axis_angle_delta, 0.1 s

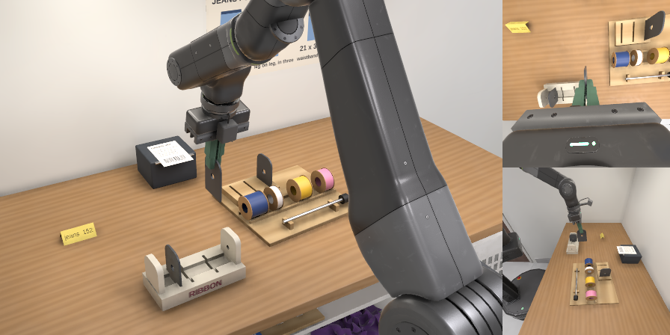R 551 -342 205, 19 -12 -97, -51 -86 0, 3. Camera 60 507 737, 38 -79 -49, -90 -44 1

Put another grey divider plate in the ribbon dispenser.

position: -0.5 5.3 0.0; rotation: 0.40 -0.92 0.00 0.7; gripper: 0.0
